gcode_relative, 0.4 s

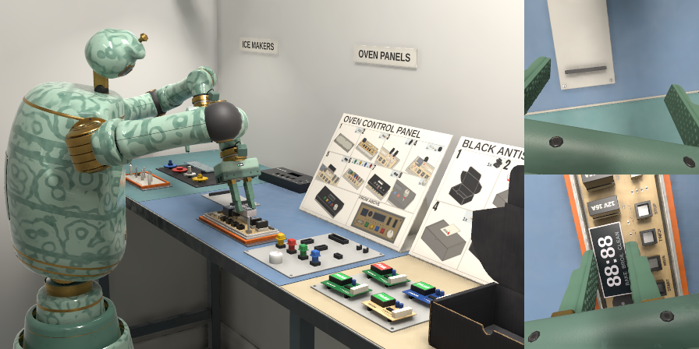R 470 -145 58, 16 -38 -91, -92 -38 0, 27. L 405 191 152, 3 -41 -91, -100 -7 0, 110. Base. Camera 228 -1875 556, 16 96 -23, 99 -16 0

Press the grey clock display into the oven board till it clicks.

T1 G91 G1 X0.0 Y0.2 Z-4.9 A0.0 B0.1 C-0.5 S17.3
